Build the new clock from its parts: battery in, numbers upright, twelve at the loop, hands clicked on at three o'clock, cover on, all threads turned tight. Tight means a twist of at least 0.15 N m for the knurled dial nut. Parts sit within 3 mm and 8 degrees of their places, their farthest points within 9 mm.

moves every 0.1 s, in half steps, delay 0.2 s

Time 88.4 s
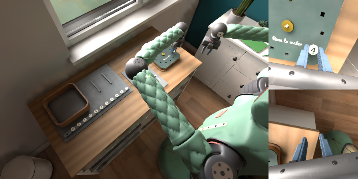C561 R633723449500600500592500460030e756671425 L575732459500600500575500566022e500656359

L502522496
L502520496
L499516497
L499512497
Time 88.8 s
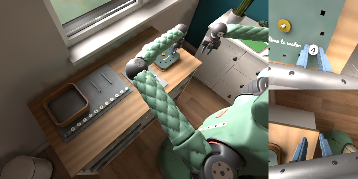C561 R633723449500600500592500460030e756671425 L576735459500600500575500566023e501658359

L499506497
L499500497
L500498496
hold
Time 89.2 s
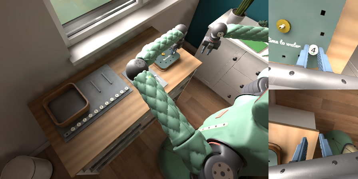C561 R633723449500600500592500460030e756671425 L576735459500600500575500566022e501658359

hold
L500498496500500500510
hold
hold
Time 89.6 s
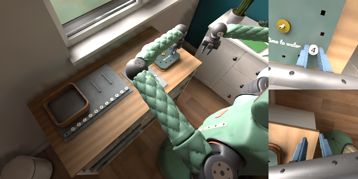C561 R633723449500600500592500460030e756671425 L576735459500600500575499566022e500658359

hold
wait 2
L497478497
L492458490
L464448464
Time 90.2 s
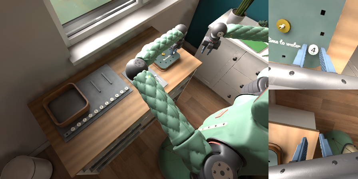C561 R633723449500600500592500460030e756671425 L576735459500600500575500566032e500658359

L434454437
L411464417
L405476410
L401484408
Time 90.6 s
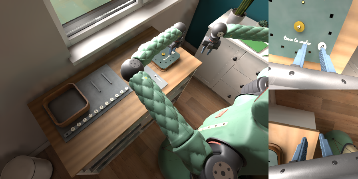C561 R633723449500600500592500460030e756671425 L566726451500600501575499566032e488651349

L401488408
L403490409
L404492407e433490412
L405494410e436496409
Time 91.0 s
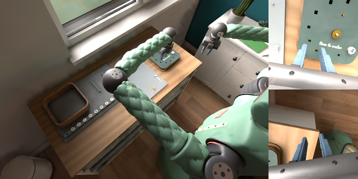C561 R633723449500600500592500460030e757671425 L546724433500600501575499566032e469649329

L403494409e439498404
L404498407
L402496407
L402498407
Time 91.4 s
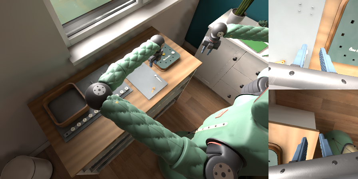C561 R633723448500600500592500460030e757671425 L526723415500600501575499566032e455647308

L405498410
L401498408e462508390
L405498410e469506391
L403498409e475506392
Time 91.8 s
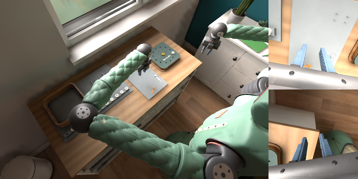C561 R633723448500600500592500460030e757671425 L506723397500600501575499566032e445648283

L405498410e479508391
L405498410e484512391
L401500408e489510389
L402502407
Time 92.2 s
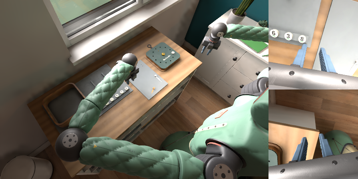C561 R633723448500600500592500460030e757671425 L486723379500600501575499566032e440649259

L403500409
L403500409
L403500409e508510402
L403502409500498500500
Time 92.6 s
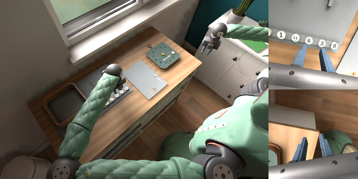C561 R633723448500600500592500460030e757671425 L466723361501600500575499566032e439652235

L403502409
L403504409
L405504410e518510422
L403506409
